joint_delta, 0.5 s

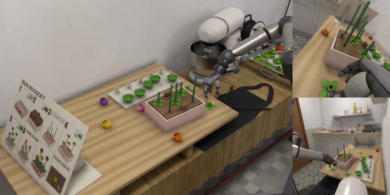R joints 66 117 83 118 -50 -29 -30, 316 -354 172, -5 38 -93, 99 11 0, 22, tips 13 16 105, 13 64 105, 5 37 62, -8 33 55. Torso joints 701. Base. Camera 870 934 1167, -15 -79 -59, -99 17 2

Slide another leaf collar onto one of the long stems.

R493485488500490530507495t500505500i500496500m500500500r500500500 B500500500
